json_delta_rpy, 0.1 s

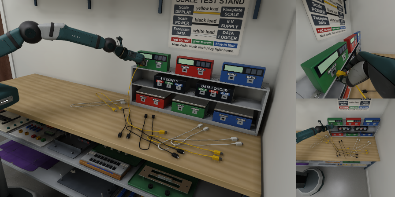R 593 661 296, -3 76 -64, 100 7 3, 4, tips 17 34 124, 15 60 126, 7 45 64. Base. Camera 1155 -462 584, -38 85 -37, 90 43 5

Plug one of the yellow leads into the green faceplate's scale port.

{"arm": {"position": {"x": -0.1, "y": 1.1, "z": 0.2}, "grip": 0.00}}
